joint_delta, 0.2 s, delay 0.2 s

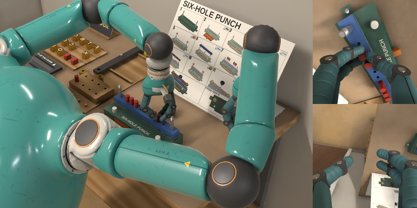R joints 153 112 -93 111 -66 112 109, 381 -413 213, 0 0 -100, -25 97 0, 40, tips 0 -29 146, 12 28 146, -12 28 146. L joints 133 22 -73 94 -77 92 -107, 372 -132 84, 0 0 -100, -88 48 0, 3, tips 0 10 146, 12 -9 147, -12 -11 147. Torso joints 348. Base. Camera -308 -796 909, 55 54 -64, 71 -71 1

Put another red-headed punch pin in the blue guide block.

R500500500500500500500501t500500500i500500500m500500500 L500500500500500500500517t500510500i500489500m500490500
